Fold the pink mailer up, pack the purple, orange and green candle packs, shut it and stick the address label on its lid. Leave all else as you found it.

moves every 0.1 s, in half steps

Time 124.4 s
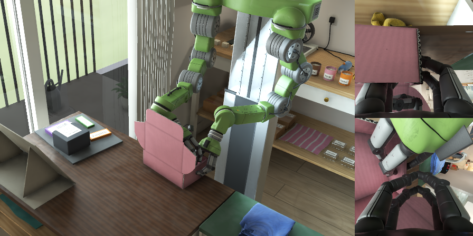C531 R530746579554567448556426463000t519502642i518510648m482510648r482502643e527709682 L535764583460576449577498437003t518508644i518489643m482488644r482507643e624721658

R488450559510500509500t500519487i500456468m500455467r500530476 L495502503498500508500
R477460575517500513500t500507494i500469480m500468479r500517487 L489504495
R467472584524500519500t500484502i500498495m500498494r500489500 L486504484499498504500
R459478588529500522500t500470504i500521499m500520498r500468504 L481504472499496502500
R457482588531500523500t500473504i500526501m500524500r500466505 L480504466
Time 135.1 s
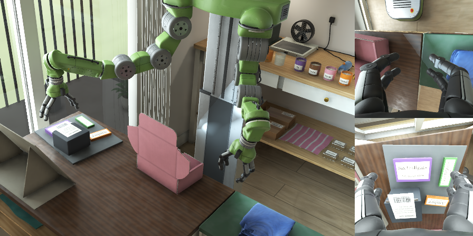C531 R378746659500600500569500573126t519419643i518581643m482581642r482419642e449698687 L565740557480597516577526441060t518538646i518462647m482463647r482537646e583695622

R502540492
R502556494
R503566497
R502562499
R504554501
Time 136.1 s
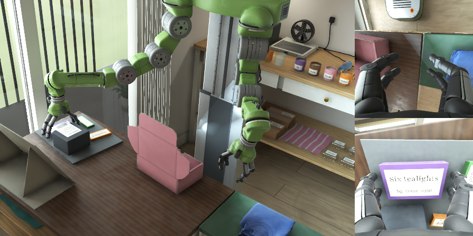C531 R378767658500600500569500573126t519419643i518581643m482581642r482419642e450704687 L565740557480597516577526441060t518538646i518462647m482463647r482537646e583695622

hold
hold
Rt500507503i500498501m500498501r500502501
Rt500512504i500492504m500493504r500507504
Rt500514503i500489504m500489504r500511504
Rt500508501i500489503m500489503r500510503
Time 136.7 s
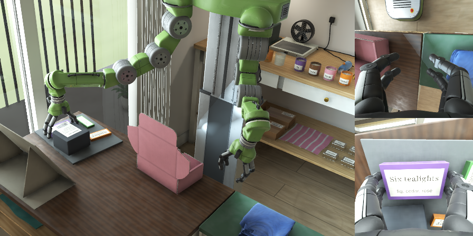C531 R378768658500600500569500573125t519432647i518573646m482573646r482427646e450704686 L565740557480597516577526441060t518538646i518462647m482463647r482537646e583695622

Rt500502500i500492501m500492501r500508501
Ri500494500m500494500r500506500
Rt500497500i500492502m500492502r500508502
Rt500507503i500472505m500472505r500528505
Rt500522505i500454502m500454502r500547503
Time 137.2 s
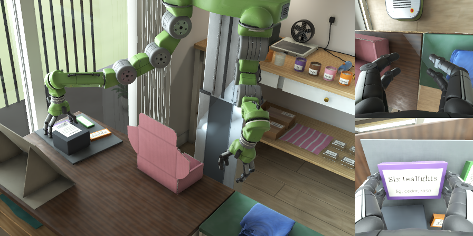C531 R378767658500600500569500573118t519431647i518564648m482565647r482432647e450704687 L565740557480597516577526441060t518538646i518462647m482463647r482537646e583695622

Rt500524504i500453500m500453500r500549501
Rt500522504i500457500m500457500r500548501
Ri500458501m500458501r500546502
Rt500520504i500459501m500459501r500545502
R502498501t500519503i500461501m500461501r500543502
R502494501t500518504i500462502m500462502r500542503
R502482501i500463502m500463502r500541503
R501468502t500517504i500465502m500465502r500540503
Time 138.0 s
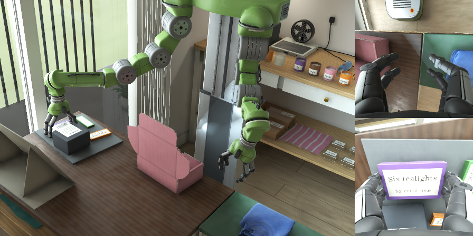C531 R378766658500600500569500573117t519431647i518564648m482564648r482432647e450703686 L565740557480597516577526441060t518538646i518462647m482463647r482537646e583695622

R501454502t500516503i500466502m500466502r500539503
R504446501
R502454501
R502468501
R501484502t500515503i500467502m500467502r500538503
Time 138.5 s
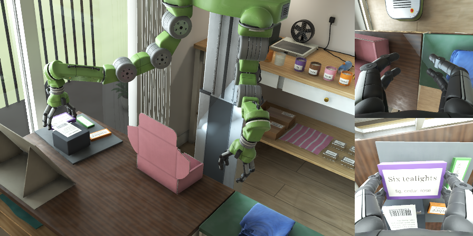C531 R378756658500600500569500573117t519431647i518564648m482564648r482432647e450700686 L565740557480597516577526441060t518538646i518462647m482463647r482537646e583695622

Ri500468502m500468502r500537503
hold
Rt500514503i500469502
R504494501m500469502r500536503
R504480501
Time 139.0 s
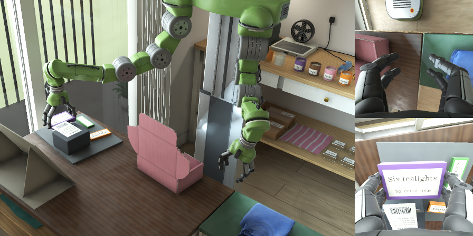C531 R378755658500600500569500573117t519431647i518564648m482564648r482432647e450700686 L565740557480597516577526441060t518538646i518462647m482463647r482537646e583695622

R504462499
R511440497498504499500
R526428495500508500500
R555438488500516500500
R586460480501526498500i500470503m500470503r500535504
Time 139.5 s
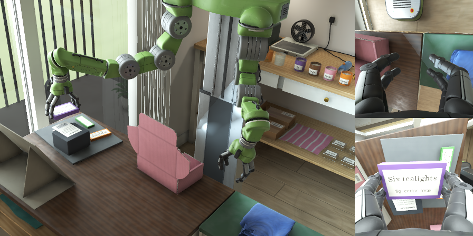C531 R386741656499600500575501567117t519431647i518564648m482564648r482432647e453696686 L565740557480597516577526441060t518538646i518462647m482463647r482537646e583695622

R613484473501536498500
R627496468501542498500
R631502468501542496500i500470502m500469502r500537503
R631504468499542496500
R631506468499542496500t500515503i500469502m500468502r500538503
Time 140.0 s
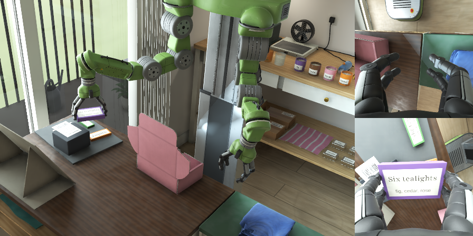C531 R418740648498600499594502535117t519431647i518564648m482564648r482432647e477699690 L565740557480597516577526441060t518538646i518462647m482463647r482537646e583695622

R631506468501544496500
R629504469501542496500
R631504468499542496500
R631504468499542496500
R631504468499544496500
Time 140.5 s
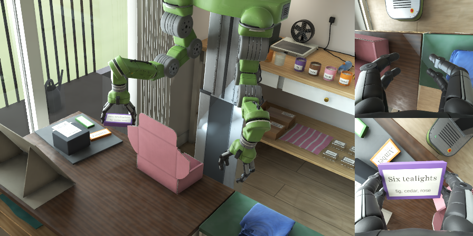C531 R452740639499600500600501497117t519431647i518564648m482564648r482432647e497698697 L565740557480597516577526441060t518538646i518462647m482463647r482537646e583695622

R628504465499544496500
R624506457501542496500
R615504442501542496500
R605502427499542498500
R597500412499542498500i500470502m500469502r500537503
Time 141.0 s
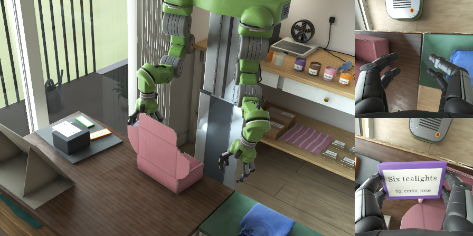C531 R481741624499600500592501460117t519431647i518564648m482564648r482432647e503699697 L565740557480597516577526441060t518538646i518462647m482463647r482537646e583695622

R592500405499542498500
R587500403499540498500
R582502406499536498500
R568510411497526497500
R553520419496518499500
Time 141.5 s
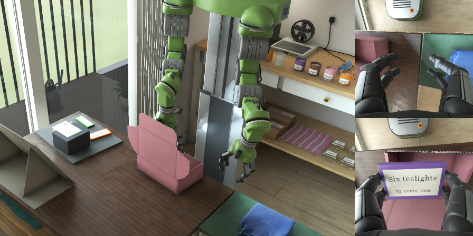C531 R502743600500600501575501434117t519431647i518564648m482564648r482432647e505694677 L565741556480597516577526441060t518538646i518462647m482463647r482537646e583695622

R534534437
R520546456
R508560477
R504568493
R502570501
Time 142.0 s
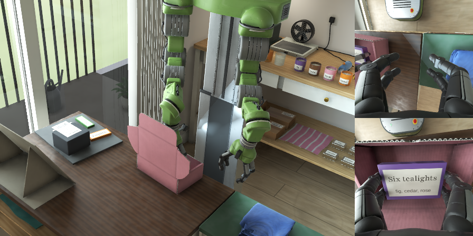C531 R505756591500600501574501432117t519431647i518564648m482564648r482432647e507698668 L565741556480597516577526441060t518538646i518462647m482463647r482537646e583695622

R501564502
R499552502498500499500
R499540502
R499524502
R501514504
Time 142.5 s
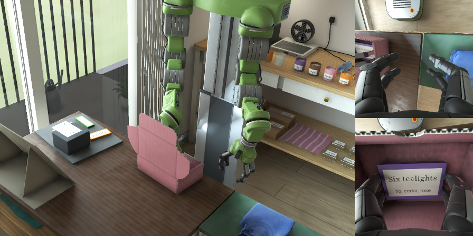C531 R506769591500600500574500432117t519431647i518564648m482564648r482432647e507703668 L565741556480597516577526441060t518538646i518462647m482463647r482537646e583695622

hold
hold
hold
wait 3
R497500503
hold
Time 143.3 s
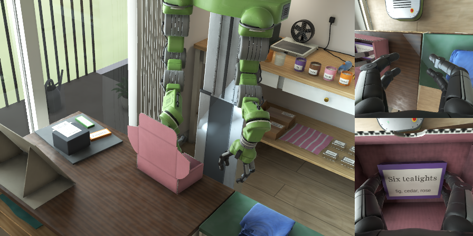C531 R505769591500600500574500432117t519431647i518564648m482564648r482432647e507703668 L565741556480597516577526441060t518538646i518462647m482463647r482537646e583695622

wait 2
Rt500507502i500485502m500485502r500519503
Rt500501500i500500501m500500501r500500501
Rt500499500i500501500m500501500r500499500
Rt500498500i500501500m500501500r500498500
Rt500498500i500501500m500501500r500498500
Rt500497500i500502500m500502500r500498500
Rt500496500i500506500m500506500r500495500
Ri500506499m500506499
Ri500505499r500498500
Rm500502499
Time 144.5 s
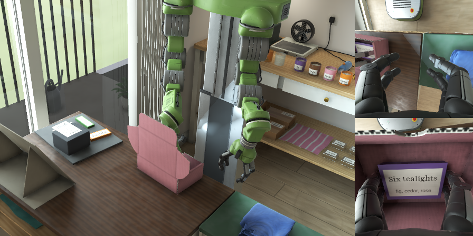C531 R505770591500600500574500432126t519424647i518574647m482574646r482425647e507704668 L565740556480597516577526441060t518538646i518462647m482463647r482537646e583695622

hold
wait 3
R499490504
R499476504
R501454504
R504432507
